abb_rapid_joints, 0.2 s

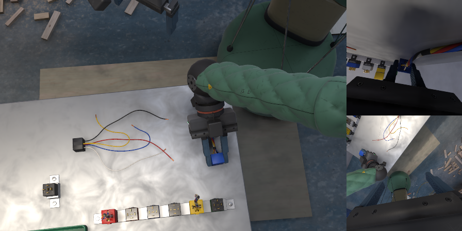R joints 115 59 -93 124 -69 98 -114, 589 -255 308, 0 0 -100, 0 -100 0, 110. L joints 114 3 -134 114 68 -91 -26, 703 6 17, 60 56 -57, -68 74 0, 31. Torso joints 556. Camera 893 4 961, -23 -15 -96, -53 85 -1
T_ROB_R: MoveAbsJ [115.4,59.1,-92.9,124.2,-68.8,98.2,-113.7], vmax, fine, tool0;
T_ROB_R: g_MoveTo 110.0;
T_ROB_L: MoveAbsJ [113.9,2.6,-134.0,113.7,67.9,-90.6,-26.0], vmax, fine, tool0;
T_ROB_L: g_MoveTo 30.8;
Set_torso [556.3];

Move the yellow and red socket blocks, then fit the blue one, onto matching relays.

T_ROB_L: MoveAbsJ [114.7,4.2,-132.6,114.5,67.4,-89.9,-24.0], vmax, fine, tool0;
T_ROB_L: g_MoveTo 20.7;
